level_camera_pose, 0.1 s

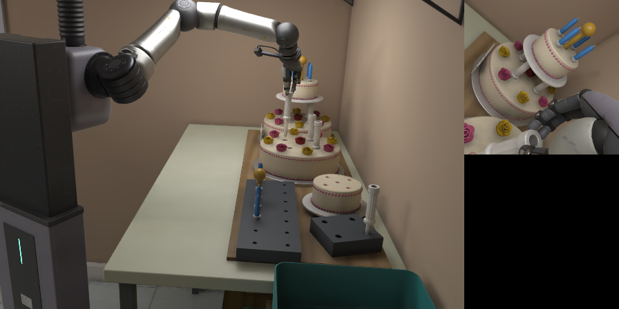R 185 291 1475, 0 100 0, 42 0 91, 16, tips 13 26 104, 20 54 105, 5 56 105, -8 36 47. Base. Camera 547, 1 32 95, 100 -3 0
R546573619500600500542500591016t500500500i500500500m500500500r500500500 B500500500

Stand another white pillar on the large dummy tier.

R546575619500600500542500591001t502521492i498489497m500489496
